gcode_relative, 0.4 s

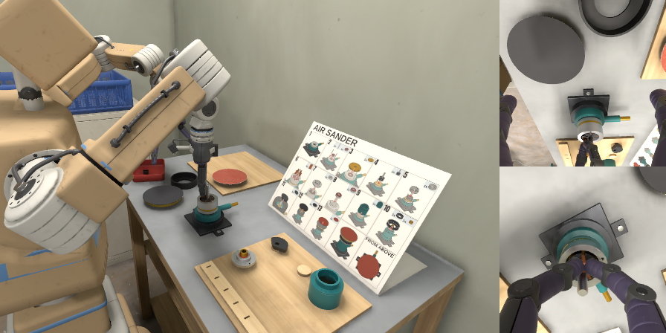R 378 -30 105, 0 0 -100, 50 86 0, 0, tips 0 -6 146, 0 9 147. L 381 156 136, 0 -34 -94, 100 -1 0, 126, tips 0 75 146, 0 -74 147. Base. Camera 39 -721 524, 53 74 -41, 83 -56 5

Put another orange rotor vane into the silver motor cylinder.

T1 G91 G1 X-0.8 Y0.6 Z-6.8
